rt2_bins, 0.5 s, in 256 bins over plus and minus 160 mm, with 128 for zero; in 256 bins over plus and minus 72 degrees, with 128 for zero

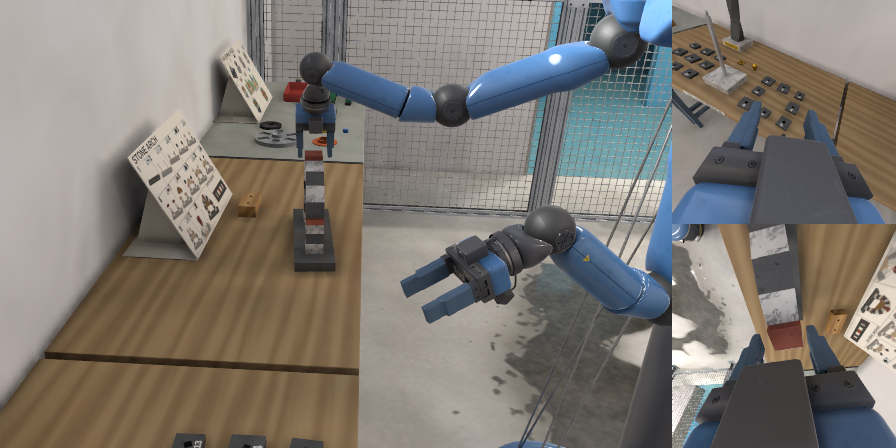R 721 -336 257, 1 -26 -97, 99 11 -2, 62. L 511 391 291, 86 35 -37, 38 -93 0, 62. Base. Camera 612 1211 796, 3 -90 -43, -100 -5 3

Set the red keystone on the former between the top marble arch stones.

0 86 122 161 119 107 135 86 128 128 128 128 128 128 86 128 128 128
